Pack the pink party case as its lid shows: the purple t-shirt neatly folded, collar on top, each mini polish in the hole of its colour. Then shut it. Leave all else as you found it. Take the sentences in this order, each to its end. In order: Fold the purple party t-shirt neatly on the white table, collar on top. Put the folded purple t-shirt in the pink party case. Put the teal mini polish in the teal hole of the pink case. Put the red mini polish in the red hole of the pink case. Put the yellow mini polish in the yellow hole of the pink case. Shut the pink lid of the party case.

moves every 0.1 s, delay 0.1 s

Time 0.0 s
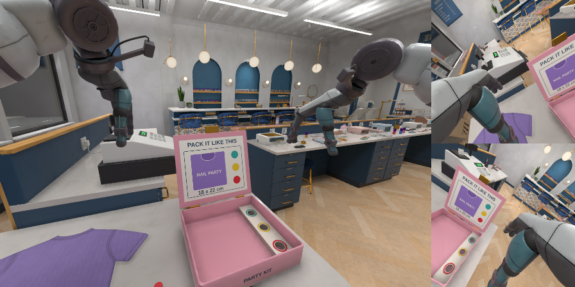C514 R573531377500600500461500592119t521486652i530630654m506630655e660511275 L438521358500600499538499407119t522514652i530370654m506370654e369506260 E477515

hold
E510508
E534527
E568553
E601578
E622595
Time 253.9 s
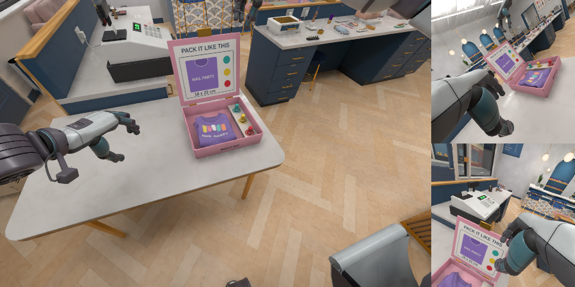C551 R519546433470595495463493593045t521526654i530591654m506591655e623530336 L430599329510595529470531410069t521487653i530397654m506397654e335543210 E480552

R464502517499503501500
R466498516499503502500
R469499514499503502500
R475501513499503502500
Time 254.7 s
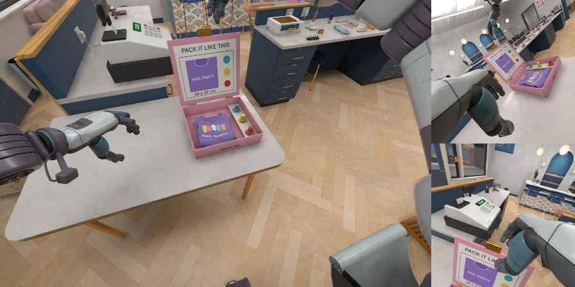C551 R497545444466594494469495595045t521526654i530591654m506591655e603528347 L430598329510595529470531410069t521487653i530397654m506397654e335543210 E480552

R491505507
R492505506e494498502
R495506505
R496505504
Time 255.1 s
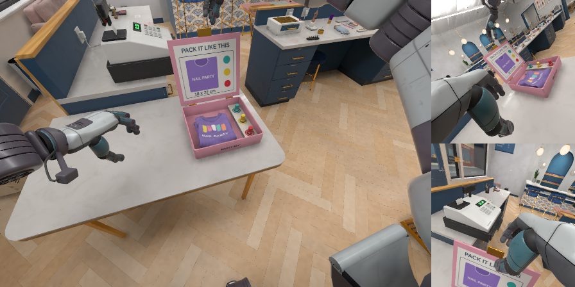C551 R493547447466594495469494595045t521526654i530591654m506591655e600528348 L430598329510595529470531410069t521487653i530397654m506397654e335543210 E480552

R497505503
R498503502
hold
hold
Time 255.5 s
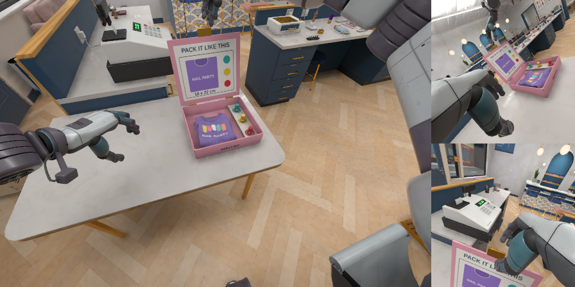C551 R492549448466594495469494595045t521526654i530591654m506591655e599528348 L430598329510595529470531410069t521487653i530397654m506397654e335543210 E480552

hold
R499503500t500501500i500499500m500499500
R497507500t500502500m500498500
R496511500t500503500m500499500
R496512500t501507499i500497500m500498500
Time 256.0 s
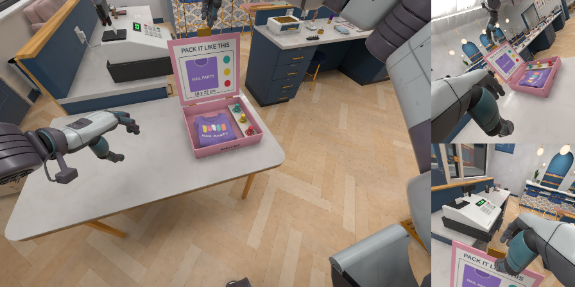C551 R491550448466594495469494595043t521527654i530590654m506590655e598529349 L430598329510595529470531410069t521487653i530397654m506397654e335543210 E480552

R496512500t500502500m500497500
R495512499t500503500i500499500m500499500
R495512499t500506499i500497499m500497499
R495512500t500502500i500498500m500497500
